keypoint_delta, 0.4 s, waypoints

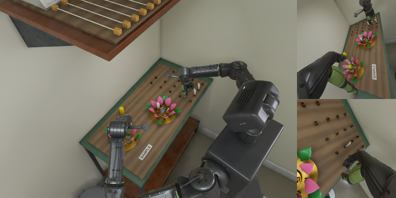R 203 1087 906, 3 92 -39, 33 36 87, 20, tips 15 29 124, 24 64 125, 7 65 125, -10 41 66, -22 40 59. L -132 882 513, 0 100 0, 2 0 -100, 96, tips 15 12 123, 21 -106 124, 4 -106 125, -13 -107 122, -28 -104 102. Base. Camera 1192, -3 78 63, 100 4 0

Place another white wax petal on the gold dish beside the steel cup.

R514497520545506516509505530t500500500i500500500m500500500r500500500l500500500 L500500500t500500500 B500500500
